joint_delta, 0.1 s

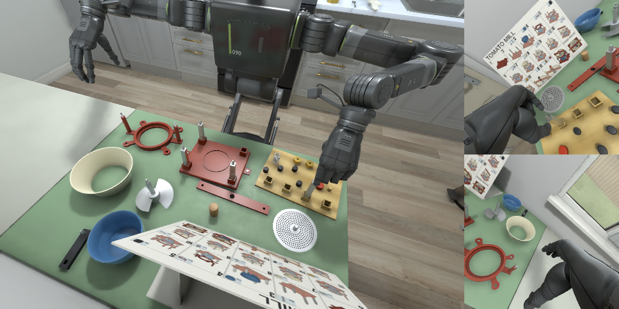R joints 117 89 -82 125 83 -81 37, 412 -373 232, 0 0 -100, 100 -1 0, 96, tips 15 -12 123, 21 106 124, 4 106 125, -13 107 122, -28 104 102. L joints 103 74 -92 116 70 -62 39, 502 317 126, 0 0 -100, -99 14 0, 17, tips 15 -24 124, 15 -69 125, 6 -43 74, -10 -41 66, -21 -39 59. Torso joints 192. Base. Camera 866 191 562, -62 -19 -76, -32 95 3

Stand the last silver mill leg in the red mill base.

Rt500500500r500500500 L472504490502468532517499t500500500i500501500m500500501r500500499l500500500 B500500500
